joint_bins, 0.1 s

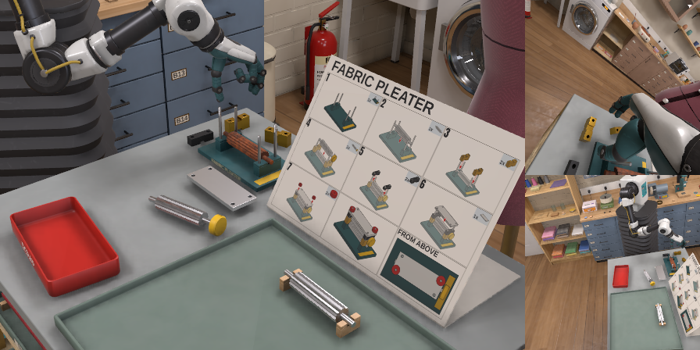R joints 7 11 114 22 -84 -19, 463 -238 100, 4 -5 -100, 90 43 2, 63, tips 15 7 125, 24 86 126, 6 85 125, -10 40 66, -21 39 59. Torso joints 457. Base. Camera 429 -1702 786, 5 85 -52, 100 -6 0

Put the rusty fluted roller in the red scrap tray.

131 143 127 145 129 131 140 128 122 128 129 129 128 128 127 129 127 128 130 128 128 130 128 128 128 128
